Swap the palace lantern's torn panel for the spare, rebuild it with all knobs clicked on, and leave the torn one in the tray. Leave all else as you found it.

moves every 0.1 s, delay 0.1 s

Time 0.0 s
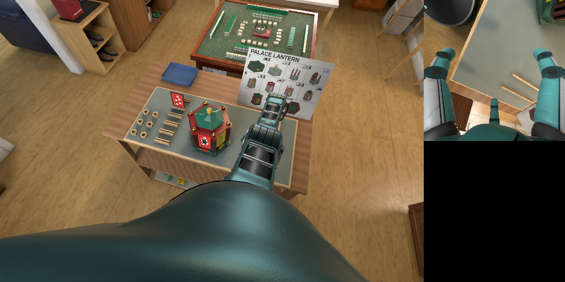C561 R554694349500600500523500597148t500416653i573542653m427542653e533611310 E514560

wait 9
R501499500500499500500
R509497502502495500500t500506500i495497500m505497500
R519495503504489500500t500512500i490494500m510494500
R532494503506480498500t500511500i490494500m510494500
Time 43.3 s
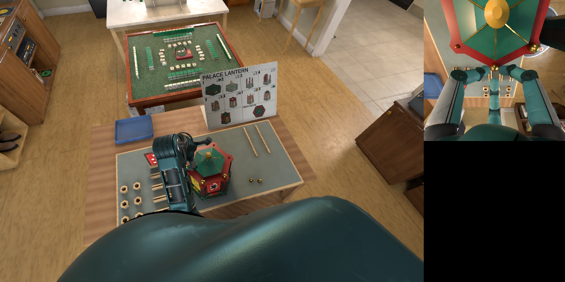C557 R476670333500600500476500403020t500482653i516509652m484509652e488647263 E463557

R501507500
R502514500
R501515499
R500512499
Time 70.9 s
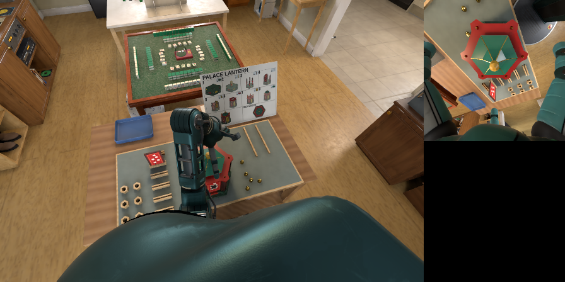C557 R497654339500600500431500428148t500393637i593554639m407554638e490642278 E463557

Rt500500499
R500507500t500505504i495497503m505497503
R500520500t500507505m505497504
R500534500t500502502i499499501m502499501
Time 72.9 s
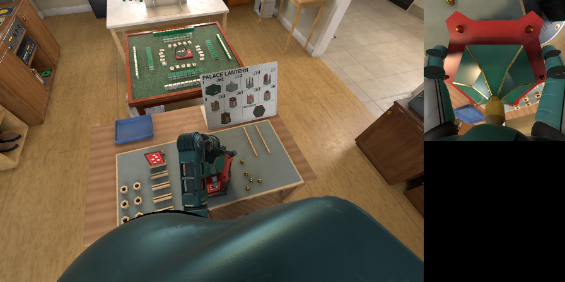C557 R497681339500600500431500428148t500406647i581547648m420546648e491647265 E463557

R500501500t500517506i477486508m524486508
hold
R500500500m523486508
R500497500
R500493500
R500488501t500516505
R500484500
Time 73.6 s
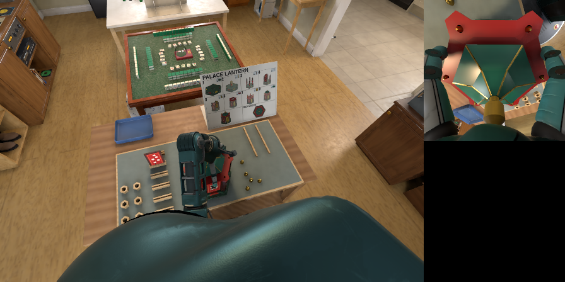C557 R497680339500600500431500428148t500408648i579546648m422545649e491646265 E463557

R500482500
R500483500
R500490500
Ri479486508m522486508
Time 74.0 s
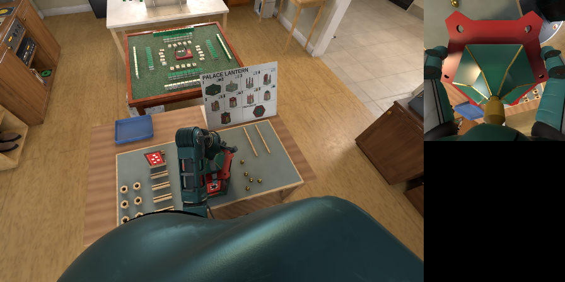C557 R497673339500600500431500428148t500408647i579546648m422545649e491646268 E463557

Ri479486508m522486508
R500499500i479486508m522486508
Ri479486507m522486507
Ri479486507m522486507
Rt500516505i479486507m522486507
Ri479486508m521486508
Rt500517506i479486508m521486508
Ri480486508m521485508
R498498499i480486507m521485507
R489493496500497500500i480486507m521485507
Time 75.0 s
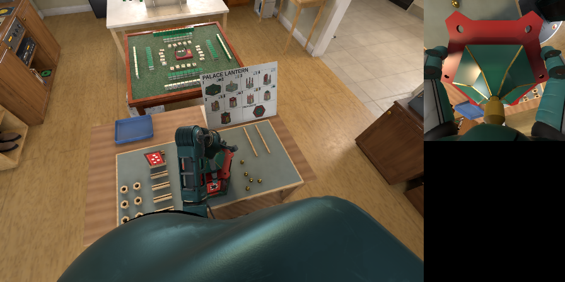C557 R497673339500600500431500428148t500408648i579546648m422545649e491646268 E463557

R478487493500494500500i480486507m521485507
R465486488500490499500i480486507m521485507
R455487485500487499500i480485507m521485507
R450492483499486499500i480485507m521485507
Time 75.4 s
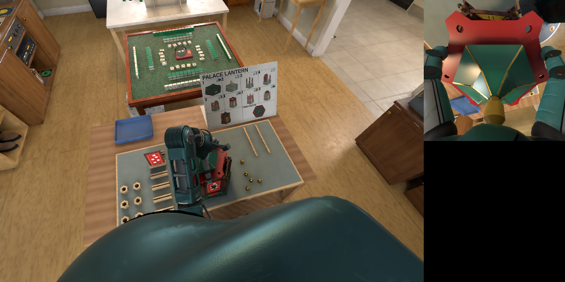C557 R488668336500600500438501422148t500408648i579546648m422545649e488646267 E463557

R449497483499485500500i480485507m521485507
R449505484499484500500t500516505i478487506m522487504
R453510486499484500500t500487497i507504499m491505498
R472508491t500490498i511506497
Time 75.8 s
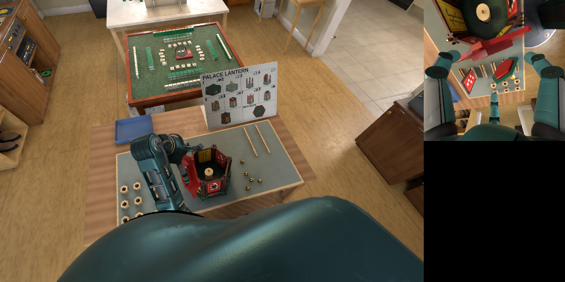C557 R466667329502600500457501410119t500426654i557533655m445532656e483646264 E463557

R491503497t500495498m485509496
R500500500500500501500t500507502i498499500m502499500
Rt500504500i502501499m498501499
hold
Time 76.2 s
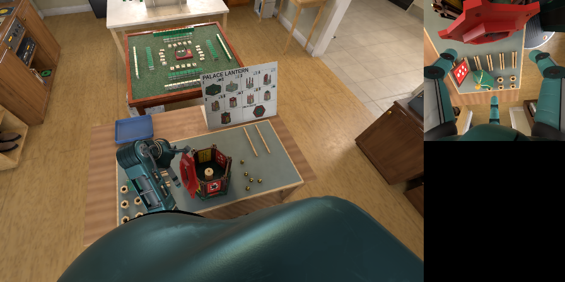C557 R459669327502600500464501407138t500421653i566538653m434538653e481646263 E463557

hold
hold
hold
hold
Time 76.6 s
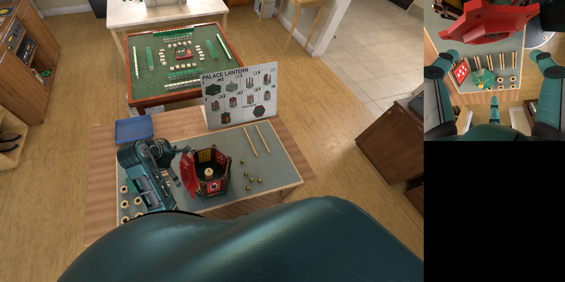C557 R459669327502600500464501407139t500422652i567539652m433539653e481646263 E463557

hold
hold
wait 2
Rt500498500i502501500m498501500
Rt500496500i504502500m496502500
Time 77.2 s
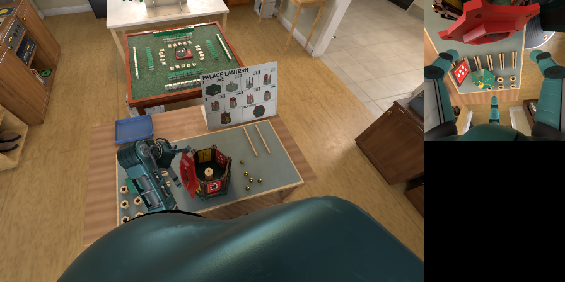C557 R459669327502600500464500407142t500420652i569540652m431540653e481646263 E463557

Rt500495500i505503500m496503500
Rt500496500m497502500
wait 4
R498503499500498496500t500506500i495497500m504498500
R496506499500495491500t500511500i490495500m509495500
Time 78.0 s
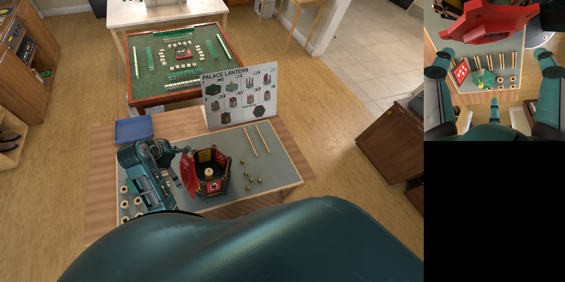C557 R459669327502600500465501407148t500416652i573542652m427542653e481646263 E463557

R496508499500493487500t500504501i496498502m504498501
R496509499500492484500t500508502i490494503m510494503
R497509499500492483500t500501500i498499500m501499500
R498508499499492483500t500501499i499500499m501499499
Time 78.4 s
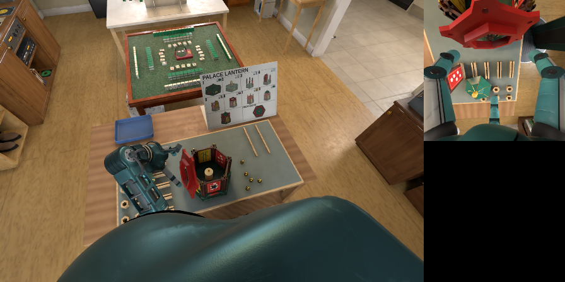C557 R458672326523597501476507403131t500425654i563537655m436537655e478646262 E463557

R499508499499491484500t500500499i502501498m498501498
R499508500500491484500t500501500i499499500m501500500
R499508499500491484500t500510502i487493502m512493502
R499508499500491484500t500502500i499499500m501499500
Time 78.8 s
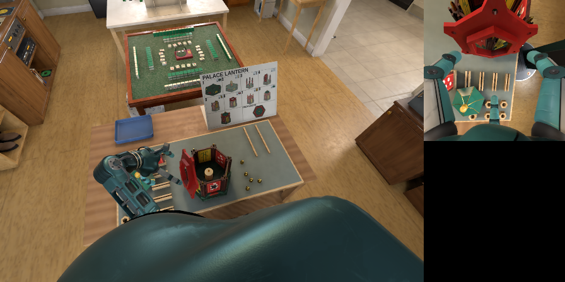C557 R458676326547588505491510401130t500426653i563536653m437537653e475645262 E463557

R500508499500492483500t500507501i493496501m507496501
R500508499500492483500t500495498i507504498m494503498
R501509499499491484500t500496499
R501509500499491484500
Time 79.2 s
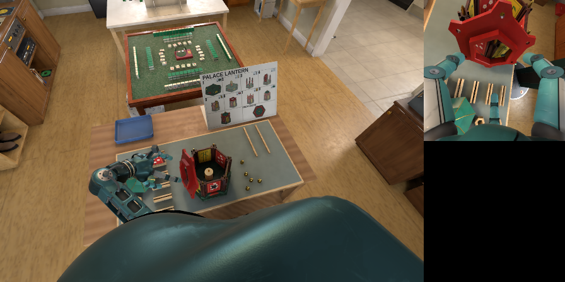C557 R458679326567573512507510401121t500430653i559534654m441534654e472645260 E463557

R502508500500491484500
R502508500500491484500
R502509499500492484500
R502509499500492484500
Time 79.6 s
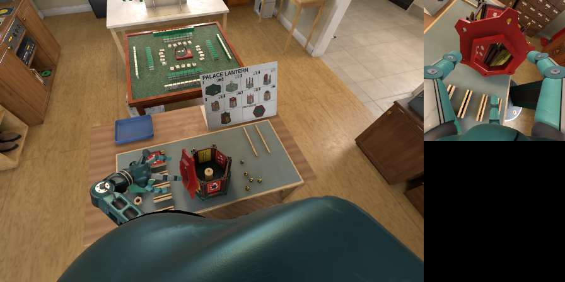C557 R460682326581555522522506403130t500427653i563537653m437536653e471645259 E463557

R503510500500491484500
R504510500499491484500
R503509501499493487500
R503507501500495490500
